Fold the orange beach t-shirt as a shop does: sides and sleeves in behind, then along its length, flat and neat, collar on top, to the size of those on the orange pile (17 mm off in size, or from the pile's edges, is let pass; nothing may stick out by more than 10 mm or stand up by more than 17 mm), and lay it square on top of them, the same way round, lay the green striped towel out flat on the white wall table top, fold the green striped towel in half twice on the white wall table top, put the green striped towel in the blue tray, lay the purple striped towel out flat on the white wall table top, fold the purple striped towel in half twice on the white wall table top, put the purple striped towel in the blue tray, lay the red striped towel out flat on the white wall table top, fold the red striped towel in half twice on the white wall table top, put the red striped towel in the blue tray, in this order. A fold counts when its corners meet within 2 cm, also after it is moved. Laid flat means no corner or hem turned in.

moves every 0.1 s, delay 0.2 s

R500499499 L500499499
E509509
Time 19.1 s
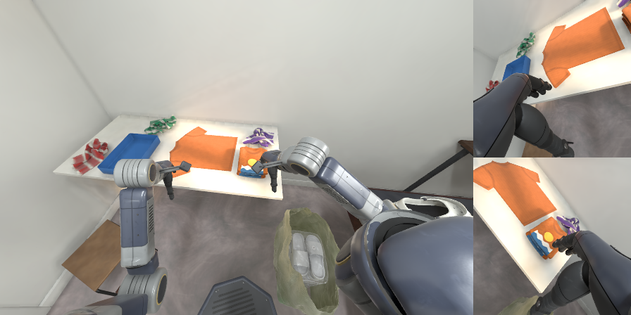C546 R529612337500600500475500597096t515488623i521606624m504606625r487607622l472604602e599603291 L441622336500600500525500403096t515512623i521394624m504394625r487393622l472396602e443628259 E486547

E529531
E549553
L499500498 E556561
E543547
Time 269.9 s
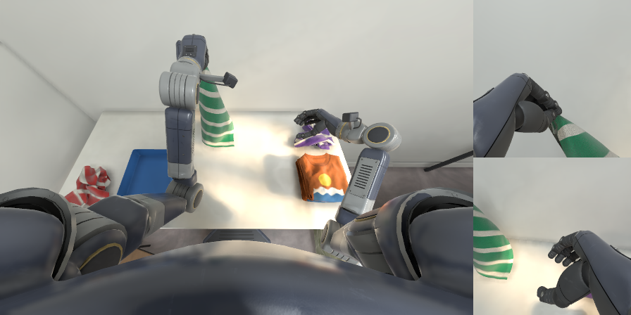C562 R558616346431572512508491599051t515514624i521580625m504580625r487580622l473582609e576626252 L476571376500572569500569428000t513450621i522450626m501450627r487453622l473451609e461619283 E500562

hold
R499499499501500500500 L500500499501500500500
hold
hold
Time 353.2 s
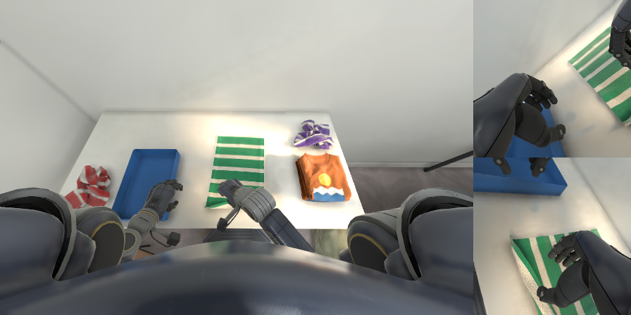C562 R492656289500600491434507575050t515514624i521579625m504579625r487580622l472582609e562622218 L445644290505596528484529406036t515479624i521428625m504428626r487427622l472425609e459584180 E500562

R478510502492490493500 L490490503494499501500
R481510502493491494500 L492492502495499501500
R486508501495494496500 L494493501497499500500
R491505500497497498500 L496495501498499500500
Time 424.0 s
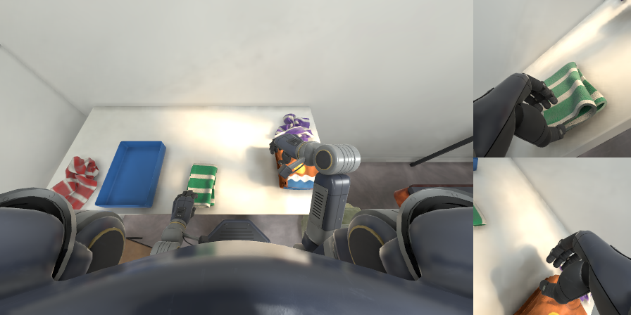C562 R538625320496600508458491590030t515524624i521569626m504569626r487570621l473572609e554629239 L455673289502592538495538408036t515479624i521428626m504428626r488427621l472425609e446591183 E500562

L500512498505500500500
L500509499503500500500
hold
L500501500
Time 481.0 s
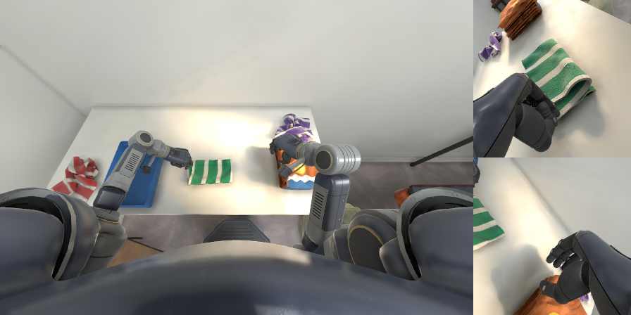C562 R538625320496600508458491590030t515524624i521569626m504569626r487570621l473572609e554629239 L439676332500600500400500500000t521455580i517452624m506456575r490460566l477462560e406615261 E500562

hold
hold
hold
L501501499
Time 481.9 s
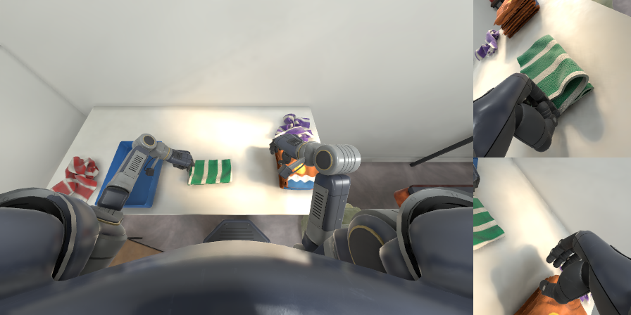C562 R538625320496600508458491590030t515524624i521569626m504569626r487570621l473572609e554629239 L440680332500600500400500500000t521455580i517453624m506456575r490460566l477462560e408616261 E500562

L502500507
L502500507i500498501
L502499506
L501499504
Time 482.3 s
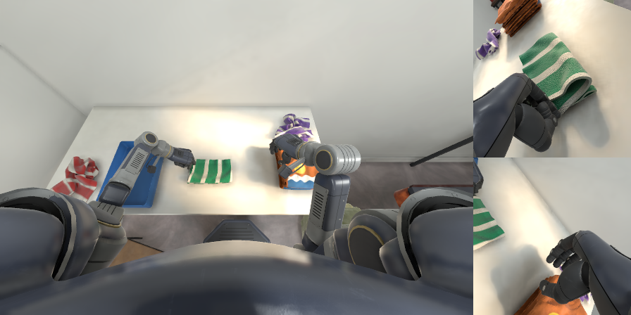C562 R538625320496600508458491590030t515524624i521569626m504569626r487570621l473572609e554629239 L441681335500600500400500500000t521455580i518454624m506456575r490460566l477462560e408615264 E500562

Li499498500
L501500500
hold
hold
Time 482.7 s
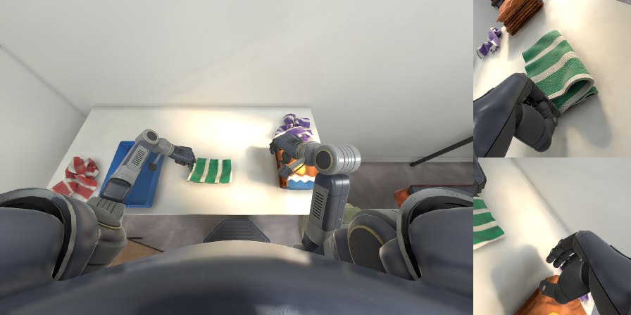C562 R538625320496600508458491590030t515524624i521569626m504569626r487570621l473572609e554629239 L441680337500600500400500500000t521455580i518453624m506456575r490460566l477462560e407614267 E500562

R494502499501501500500t500497500i500503500m500503500r500503500l500503500 L501495499i500501500
R485504499501502501500 L500491499i500502499
R477506499502503501500t500497500 L499486499
R470508500502505501500 L498482499i500500501
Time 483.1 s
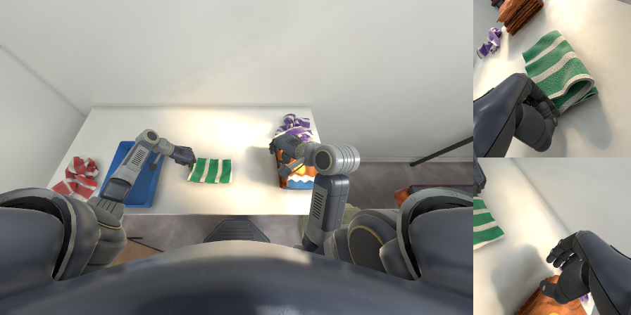C562 R537625320496600508458491590032t515524624i521570626m504570626r487571621l473573609e554629238 L441680337500600500400500500000t521455580i517452624m506456575r490460566l477462560e407614266 E500562

R465511499503505501500 L497480500i500498501
R462513499504505501500 L495480501e492493502
R460514497504506501500 L492481503e491491504
R460514496504506502500 L489482504e492492505
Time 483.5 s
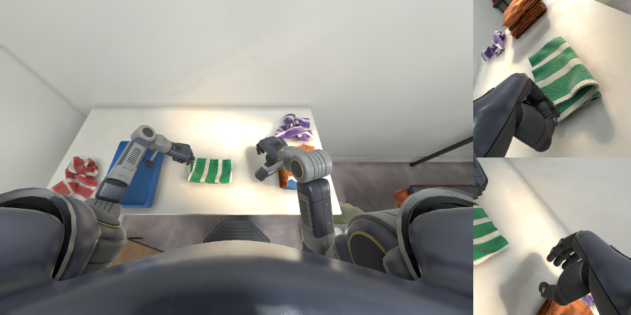C562 R524629320496599511464488593037t515521624i521572626m504572626r487573621l473575609e557628233 L440673337500600500400500500000t521455580i517453624m506456575r490460566l477462560e406613266 E500562

R461515495505505502500 L486483506e492492507
R462516495505505502500 L484484507e492490508
R462516494505505502500 L483486508e492489509
R462517494505505502500 L482487508
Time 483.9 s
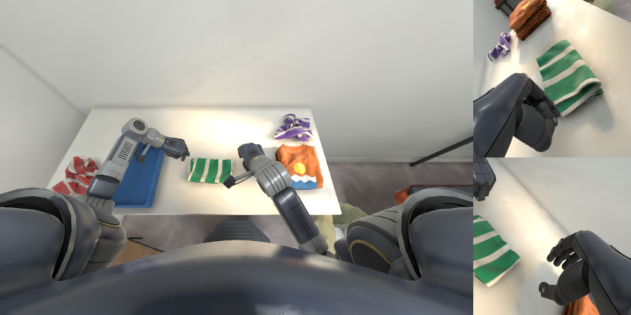C562 R507635319495598518472481594037t515521624i521572626m504572626r487573621l473575609e561628233 L436665339500600500400500500000t521455580i518452624m506456575r490460566l477462560e402610268 E500562

R462518494505505501500 L482489507
R463517495505506501500 L483489507
R463517495506506502500 L482490508
R463518495506506502500 L482491508
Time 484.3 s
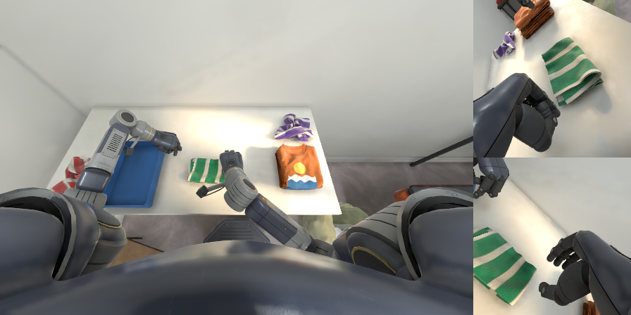C562 R490643317495597526480474594037t515521624i521572626m504572626r487573621l473575609e561629241 L428660343500600500400500500000t521455580i518452624m506456575r490460566l477462560e399605271 E500562

R463519494505505501500 L483492507
R463519495505505501500 L484493505
R463520495505506501500 L487495503
R465521495504506501500 L490497501
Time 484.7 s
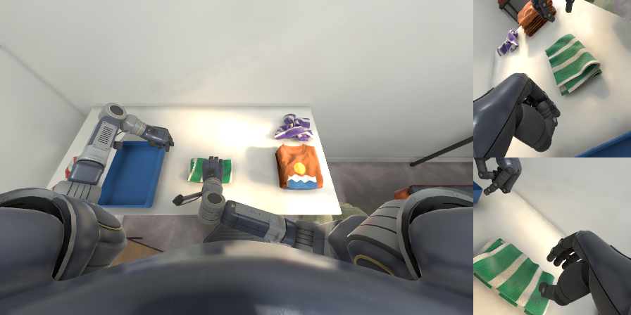C562 R473651316496594534488465593037t515521624i521572626m504572626r487573621l473575609e553629255 L419656347500600500400500500000t521455580i518452624m506456575r490460566l477462560e397601275 E500562

R468520496504505501500 L493499499
R472518497503504501500 L495499499
R479514498502503500500 L497499499
R486510499501502500500 L499499499
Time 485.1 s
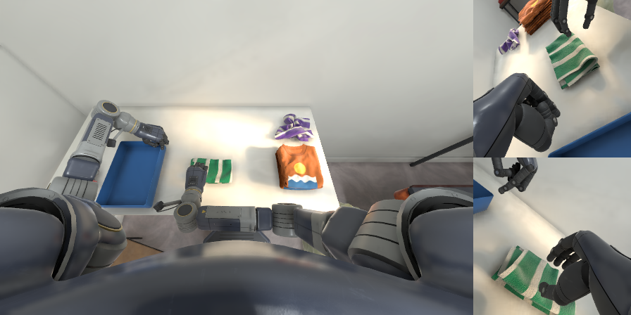C562 R457660314499591542497458591037t515521624i521572626m504572626r487573621l473575609e538625267 L415655348500600500400500500000t521455580i518452624m506456575r490460566l477462560e396599276 E500562

R494505499
hold
hold
hold
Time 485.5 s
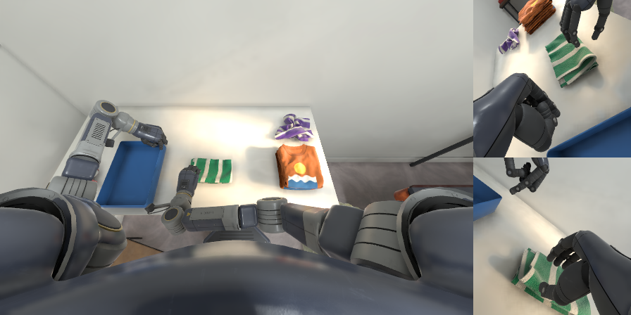C562 R450665314500590544500456590037t515521624i521572626m504572626r487573621l473575609e529622270 L414655348500600500400500500000t521455580i518452624m506456575r490460566l477462560e396599277 E500562

hold
Lt500500502i499497501
Lt499502518i498482505m500500511r500501505l501500501
Lt496519538i500467505m499491531r499499524l501503514
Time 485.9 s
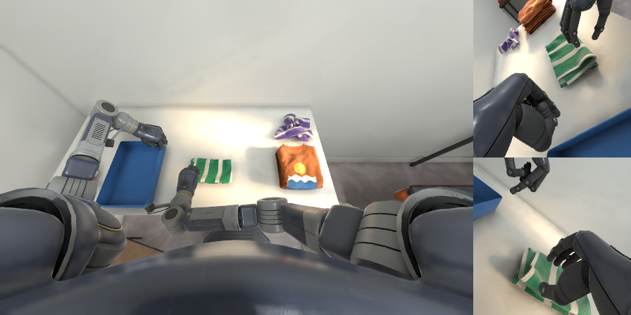C562 R450665314500590543500457590037t515521624i521572626m504572626r487573621l473575609e529622270 L413655348500600500400500500000t521455580i518452624m506456575r490460566l477462560e396599277 E500562

Lt495543539i503453499m498462545r498473549l499489539
Lt495552522i504466497m498441535r498445548l495456546
Lt498536505i504476495m499450516r499438526l493437526
Lt499517499m500477502r500465505l497454504
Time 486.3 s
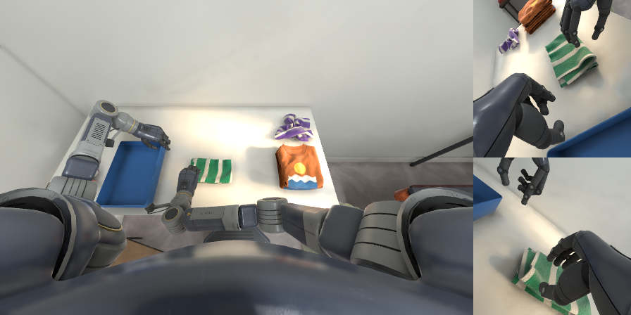C562 R450665314500590543500457590037t515521624i521572626m504572626r487573621l473575609e529622270 L413655348500600500400500500047t517485623i518412628m504433618r489447609l477459591e396599277 E500562

Lt500506499m500492500r500484498l499478494
Lr500493498l500490495
Lm500497500
R501501500
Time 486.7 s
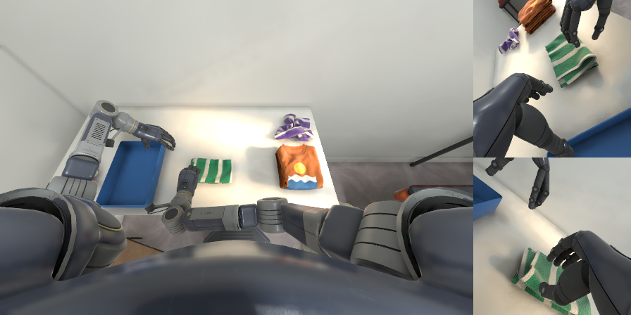C562 R450665314500590543500457590037t515521624i521572626m504572626r487573621l473575609e529622270 L413655348500600500400500500096t515511623i521399626m504395625r488396622l472401605e396599277 E500562

R501504501
R501507502
R501510504
R500512505
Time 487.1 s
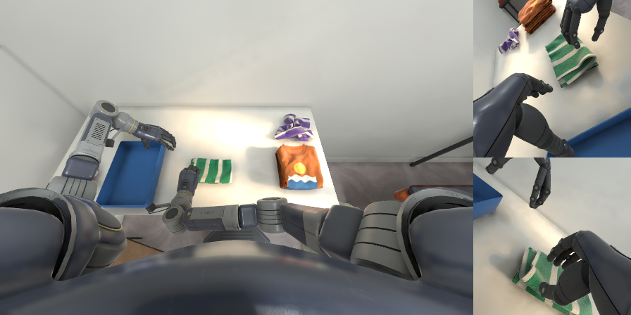C562 R450666315500590543500457590037t515521624i521572626m504572626r487573621l473575609e529622270 L413655348500600500400500500096t515512623i521399626m504394625r488393621l472396602e396599277 E500562

R500514506
R501514507
R501513506
R501511504
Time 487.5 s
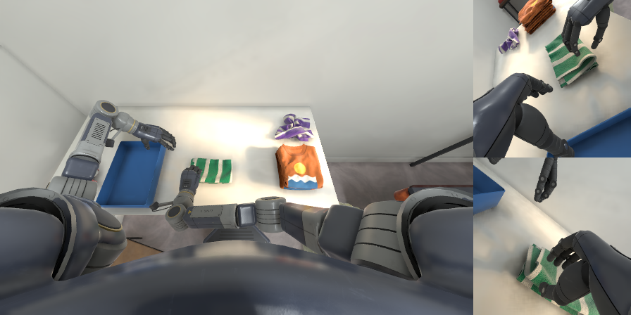C562 R450672317500590543500457590037t515521624i521572626m504572626r487573621l473575609e528621270 L413655348500600500400500500096t515512623i521399626m504394625r488393621l472396602e396599277 E500562

R502508503
R502504502
R501501501
hold
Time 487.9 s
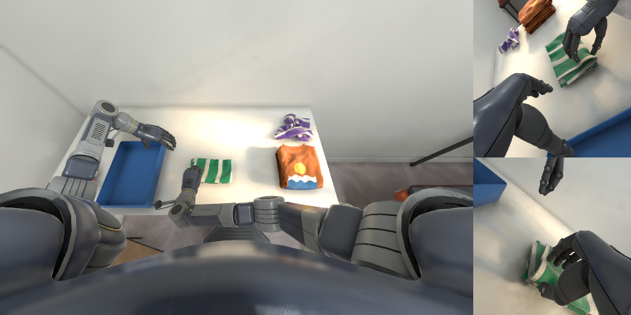C562 R450677320500590543500457590037t515521624i521572626m504572626r487573621l473575609e527621270 L413655348500600500400500500096t515512623i521399626m504394625r488393621l472396602e396599277 E500562

hold
Rt500504500i500495500m500495500r500496500l500496500
Rt500505500i500494500m500494500r500495500l500495500
Rt500505500i500494500m500494500r500495500l500495500
Rt500504500i500494500m500494500r500495500l500495500
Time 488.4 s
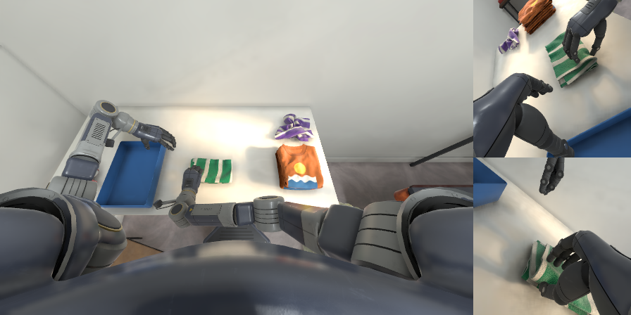C562 R450677320500590543500457590032t515523624i521570626m504570626r487571621l473573609e526620270 L413655348500600500400500500096t515512623i521399626m504394625r488393621l472396602e396599277 E500562

Rt500504500i500494500m500494500r500495500l500495500
Rt500504500i500494499m500494499r500495500l500495500
Rt500504500i500494499m500494499r500495500l500495500
Rt500504500i500495500m500495500r500495500l500495500
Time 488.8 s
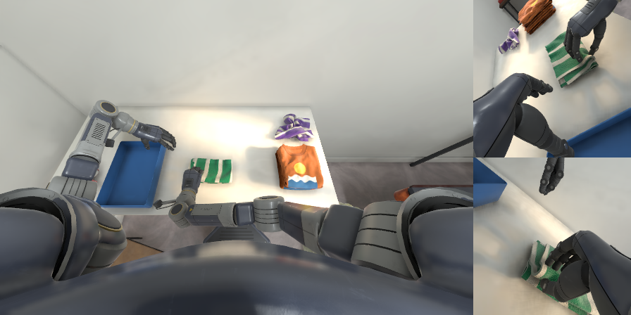C562 R450677320500590543500457590019t515528624i521562626m504562626r487564621l473566609e526620270 L413655348500600500400500500096t515512623i521399626m504394625r488393621l472396602e396599277 E500562

Rt500504500m500496500r500495500l500495500
Rt500505500i500495500m500495500r500495500l500495500
Rt500506500i500494500m500495500r500495500l500495500
Rt500507500i500493500m500495500r500495500l500495500
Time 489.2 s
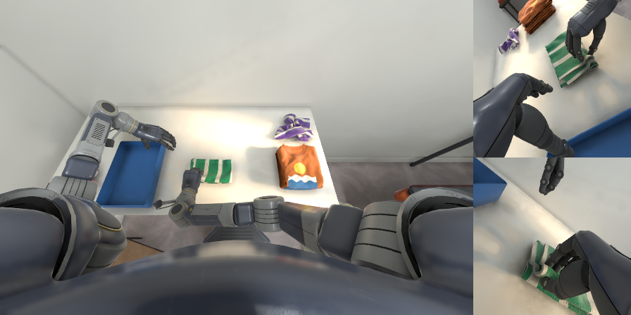C562 R450677320500590543500457590011t515531625i521558626m504556625r487558622l473560609e526620270 L413655348500600500400500500096t515512623i521399626m504394625r488393621l472396602e396599277 E500562

Rt500508499i500492498m500494499r500495500l500495500
Rt500505499i500492498m500493499r501495500l500495500
Rt501519494i499489496m500495497r501495500l500495500
Rt503534486i498482492m501492495
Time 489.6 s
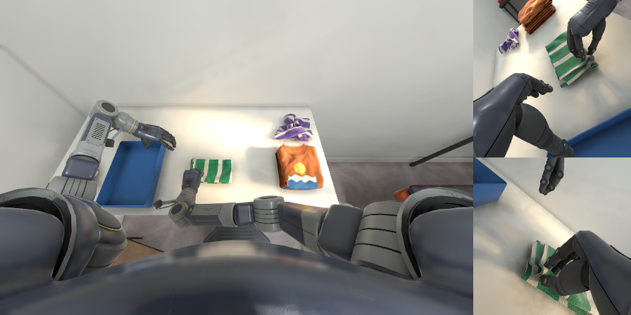C562 R450677320500590543500457590005t515532626i521553626m504552626r487551622l472553609e526620270 L413655348500600500400500500096t515512623i521399626m504394625r488393621l472396602e396599277 E500562

Rt505544478i497477489m501489493
R501499499
hold
R501498499
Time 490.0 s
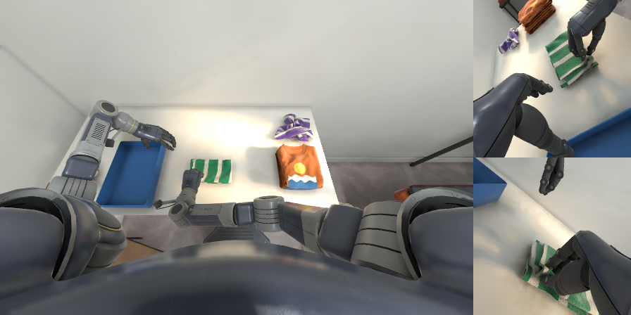C562 R450677320500590543500457590002t514535625i520552626m502551626r488548622l472549609e526620270 L413655348500600500400500500096t515512623i521399626m504394625r488393621l472396602e396599277 E500562

hold
hold
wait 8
R501497499
R501495500
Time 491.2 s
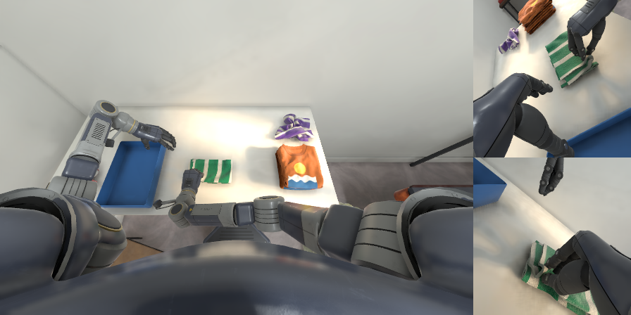C562 R450676320500590543500457590001t515535625i521552626m501551626r488548622l472549609e526620270 L413655348500600500400500500096t515512623i521399626m504394625r488393621l472396602e396599277 E500562

R501492501
R500490502
R500490503
R500489504
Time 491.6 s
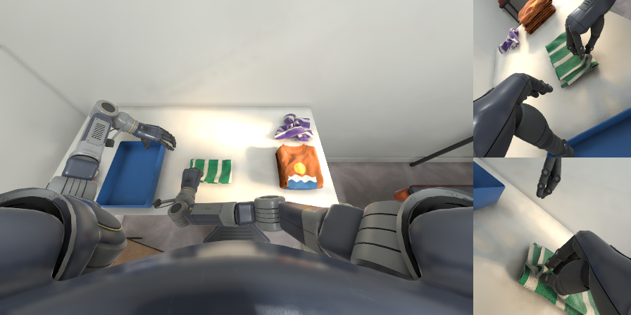C562 R450674320500590543500457590001t515535625i521552626m501551626r488548622l472549609e527621271 L413655348500600500400500500096t515512623i521399626m504394625r488393621l472396602e396599277 E500562

R501489506
R501489507499500500500
R500491508498500500500
R500492509
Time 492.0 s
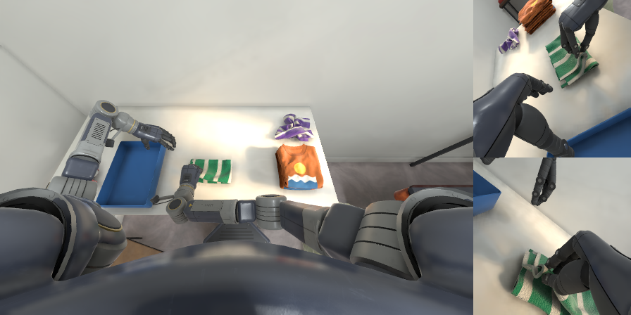C562 R450670323500590543500457590001t515535625i521552626m501551626r488548622l472549609e528621272 L413655348500600500400500500096t515512623i521399626m504394625r488393621l472396602e396599277 E500562

R501493510498500500500
R500494510498500501500
R500496509498500501500
R501498509498500500500
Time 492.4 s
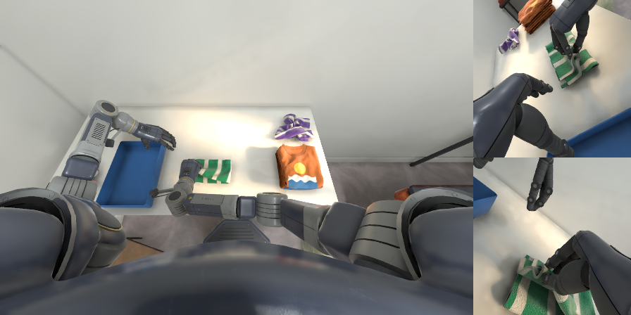C562 R450667327500592540500460592001t515535625i521552626m501551626r488548622l472549609e528620273 L413655348500600500400500500096t515512623i521399626m504394625r488393621l472396602e396599276 E500562

R501498507
R501498505499500500500
R501499502
hold
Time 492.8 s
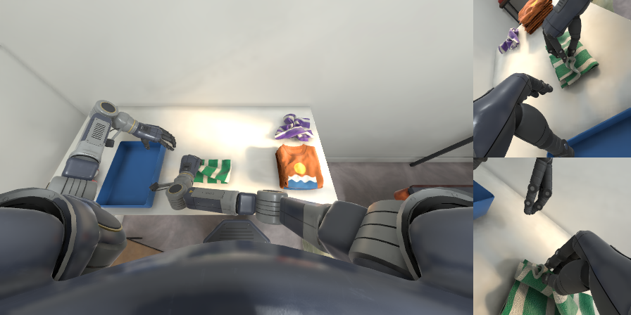C562 R450666331500593538500462593001t515535625i521552626m501551626r488548622l472549609e528619275 L413655348500600500400500500096t515512623i521399626m504394625r488393621l472396602e396599276 E500562

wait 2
R502497499501500502500
R503494498501500504500
R505491498502501507500
R507489497503501509500
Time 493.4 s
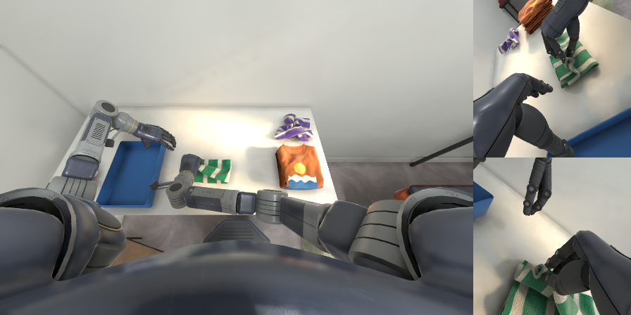C562 R450666331499593538500462593001t515535625i521552626m501551626r488548622l472549609e528620275 L413655348500600500400500500096t515512623i521399626m504394625r488393621l472396602e396599276 E500562

R509488497503500511500
R510487496503500512500
R512486495503501512500
R512486493503501512500
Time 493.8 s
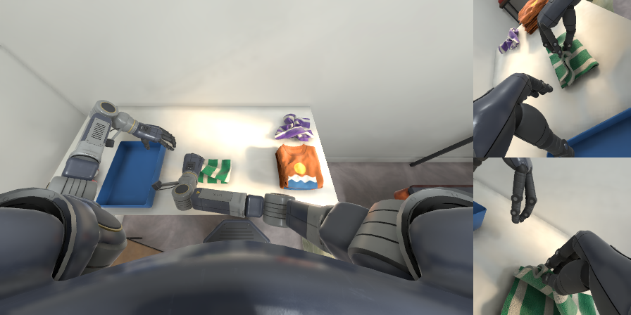C562 R452661331487590541506459591001t514535625i521552626m501551626r488548622l472549609e535623272 L413655348500600500400500500096t515512623i521399626m504394625r488393621l472396602e396599276 E500562

R513487492503501512500
R514488492503501512500
R514488493503501513500
R514489493503501513500
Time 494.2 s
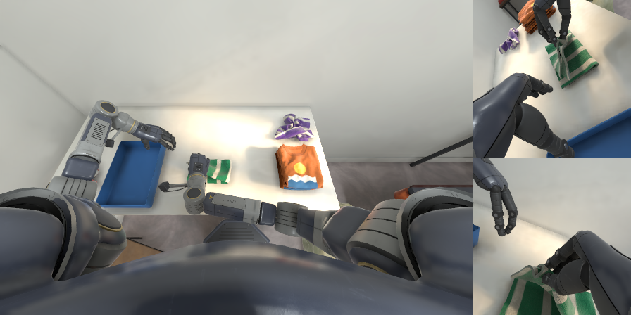C562 R456655329472585545515458589001t514535625i521552626m501551626r488548622l472549609e544627266 L413655348500600500400500500096t515512623i521399626m504394625r488393621l472396602e396599276 E500562

R513492493502501511500
R512493494502501510500
R510495495502501508500
R507497496501500505500
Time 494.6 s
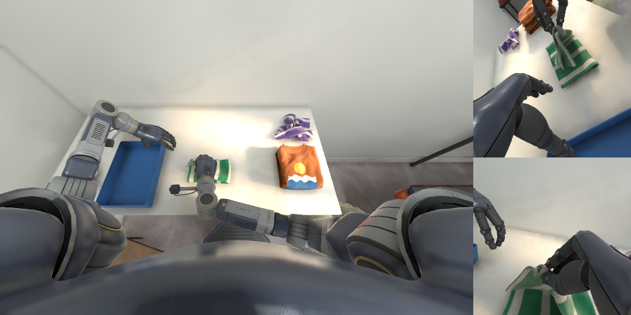C562 R461650326458577548524458588001t514535625i521552626m501551626r488548622l472549609e552629257 L413655348500600500400500500096t515512623i521399626m504394625r488393621l472396602e396599277 E500562

R504498498500500503500
R502499499
hold
hold
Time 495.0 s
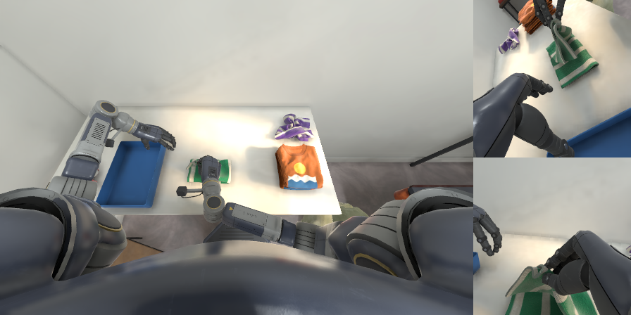C562 R464649325451572550528459587001t514535625i521552626m501551626r488548622l472549609e556629252 L413655348500600500400500500096t515512623i521399626m504394625r488393621l472396602e396599277 E500562

hold
hold
hold
R501500502501502500500
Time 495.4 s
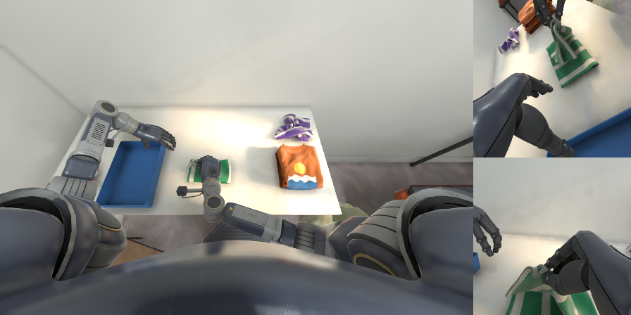C562 R464649325451572550528459587001t514535625i521552626m501551626r488548622l472549609e556629252 L413655348500600500400500500096t515512623i521399626m504394625r488393621l472396602e396599277 E500562

R501500505502505500500
R502500508502507499500
R502500511503509499500
R502501513503510499500
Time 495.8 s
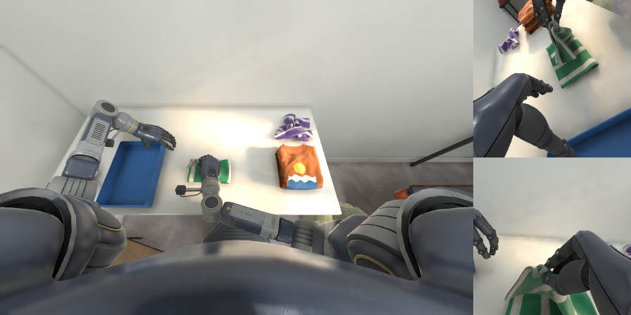C562 R464649327454571553532457585001t514535625i521552626m501551626r488548622l472549609e555629254 L413655348500600500400500500096t515512623i521399626m504394625r488393621l472396602e396599277 E500562

R503502514503511498500
R504504514503511498500
R504505514504511498500
R504507514503510497500
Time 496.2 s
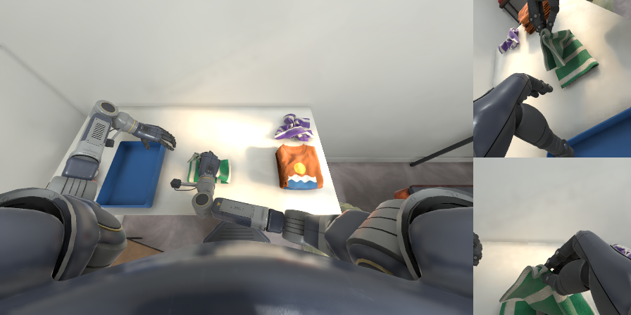C562 R465650333465570563543453577001t514536625i521552626m501551626r488548622l472549609e549628261 L413655348500600500400500500096t515512623i521399626m504394625r488393621l472396602e396599277 E500562

R503508513502510497500
R501509511502509497500
R500507509502508497500
R500506507502507497500i497476488
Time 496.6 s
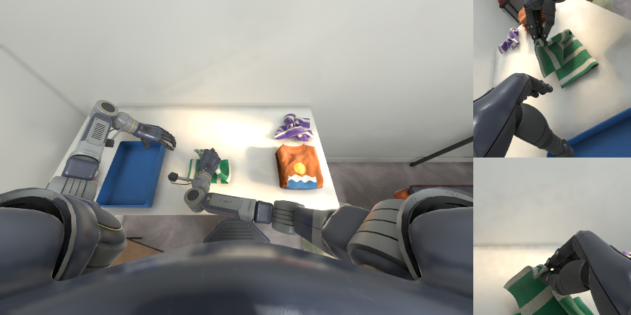C562 R467653340478568570552448567001t514536625i521552626m501552626r488548622l472549609e541626268 L413655348500600500400500500096t515512623i521399626m504394625r488393621l472396602e396599276 E500562

R500504505501505497500
R501502502
hold
hold
